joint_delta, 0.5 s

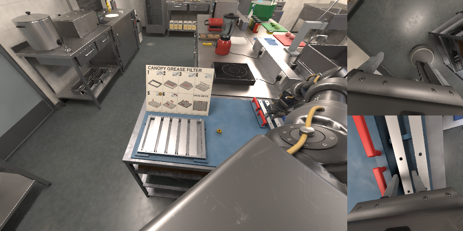R joints 61 84 -125 46 -21 30 -59, 237 -877 37, 16 -13 -98, -66 -75 0, 36. L joints -28 125 23 116 -67 23 136, 418 475 326, 0 0 -100, 0 -100 0, 110. Torso joints 906. Base. Head -35 48. Camera 115 -46 700, 55 -38 -74, -57 -82 0

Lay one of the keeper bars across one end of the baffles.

R498499500500502500501464 B500500500
